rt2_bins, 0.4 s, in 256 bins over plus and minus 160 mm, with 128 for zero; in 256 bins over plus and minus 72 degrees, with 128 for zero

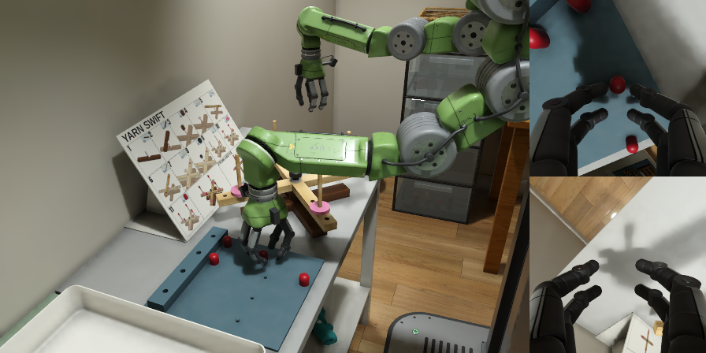R 556 -333 145, 0 0 -100, -72 70 0, 45, tips 19 -30 147, 18 30 147, -18 30 146, -18 -30 146. L 473 288 38, 0 0 -100, -60 -80 0, 26, tips 19 22 146, 18 -20 146, -18 -20 146, -18 21 146. Base. Camera 143 1050 703, 34 -80 -49, -93 -36 -5

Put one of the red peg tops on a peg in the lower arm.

0 128 128 128 128 128 128 164 128 128 128 128 128 128 128 128 128 128 128 128 128 128 119 128 128 128 190 128 128 128 128 126 128 128 126 128 128 129 128 128 128 128
